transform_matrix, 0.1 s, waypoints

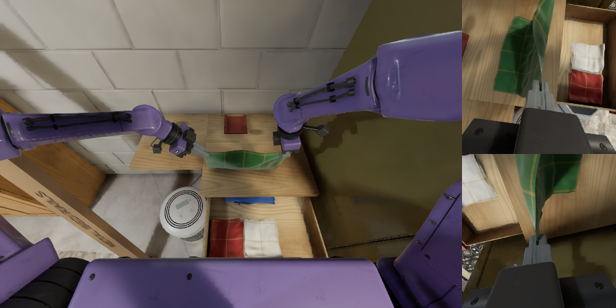R 452 -199 1077, 7 -21 -98, 100 -1 7, 2. L 453 97 1074, 5 -62 -78, -100 1 -7, 2. Base. Head 0 54. Camera 123 1 1529, 58 0 -81, 0 -100 0
right matrix: 0.021 0.998 0.067 0.452 0.977 -0.006 -0.211 -0.199 -0.211 0.070 -0.975 1.077; gripper: 0.002
left matrix: -0.051 -0.997 0.052 0.453 -0.787 0.008 -0.617 0.097 0.615 -0.072 -0.785 1.074; gripper: 0.002
base: 0.000 0.000 0.000
head: -0.001 0.949

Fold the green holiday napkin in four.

right matrix: 0.018 0.999 0.051 0.440 0.978 -0.007 -0.211 -0.199 -0.210 0.054 -0.976 1.068; gripper: 0.000
left matrix: -0.040 -0.998 0.039 0.442 -0.792 0.008 -0.611 0.097 0.610 -0.055 -0.791 1.065; gripper: 0.000
head: -0.001 0.946
